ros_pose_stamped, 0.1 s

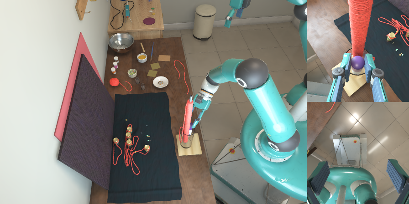R 505 -131 441, 0 0 -100, 0 -100 0, 96. L 393 320 191, -8 76 -64, 99 11 0, 23. Camera 156 790 1038, 43 -42 -80, -74 -67 -4
right_pose: {position: {x: 0.5049, y: -0.1311, z: 0.4407}, orientation: {x: -1.000, y: -0.001, z: 0.000, w: 0.000}}
right_gripper: {position: 0.0960}
left_pose: {position: {x: 0.3932, y: 0.3204, z: 0.1905}, orientation: {x: -0.607, y: -0.673, z: -0.282, w: 0.315}}
left_gripper: {position: 0.0233}

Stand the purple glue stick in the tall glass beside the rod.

left_pose: {position: {x: 0.3925, y: 0.3206, z: 0.1771}, orientation: {x: -0.607, y: -0.674, z: -0.281, w: 0.314}}
left_gripper: {position: 0.0146}
